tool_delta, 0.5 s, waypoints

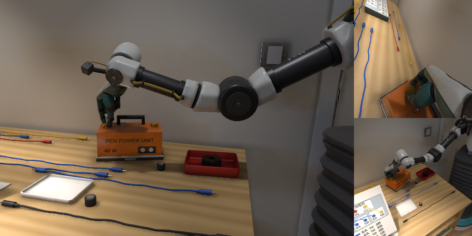R -214 211 802, -1 100 -1, -62 0 78, 10, tips 15 30 124, 16 65 125, 7 44 65, -9 41 58, -21 40 53. Base. Camera 1138, 1 23 97, 100 -3 0

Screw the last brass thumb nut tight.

R501500500499499540490t502515496i502484495m500501498r499502498l500502498 B500500500
